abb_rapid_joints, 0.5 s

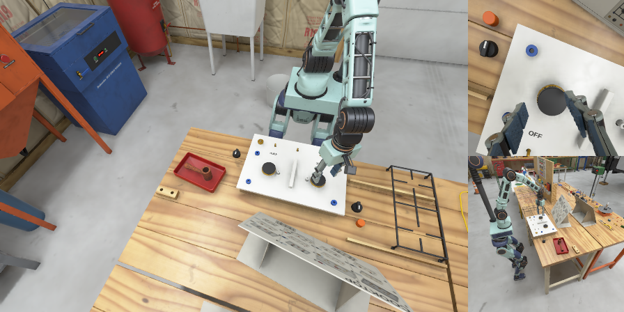R joints -12 22 2 108 -1 51 -22, 475 103 992, 0 0 -100, 59 -81 0, 60. Torso joints 371. Base. Camera 940 -48 1717, -52 -22 -82, -29 95 -6
MoveAbsJ [-11.5,21.8,1.9,107.5,-1.1,50.9,-22.0], vmax, fine, tool0;
g_MoveTo 59.9;
Set_torso [370.8];
Set_base [0.0,0.0,0.0];

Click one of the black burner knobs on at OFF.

MoveAbsJ [-24.2,29.4,0.0,94.2,-0.1,56.7,8.1], vmax, fine, tool0;
g_MoveTo 29.7;
Set_base [0.0,-0.1,0.0];
